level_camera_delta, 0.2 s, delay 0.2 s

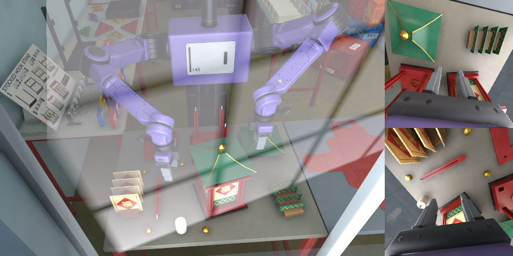R -107 815 630, 7 100 -5, 22 4 98, 56. L 218 789 735, 0 100 0, 5 0 -100, 36. Base. Camera 971, -3 69 72, 100 4 0

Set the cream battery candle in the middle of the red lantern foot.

R520536384495542484500 L500500500 B500500500
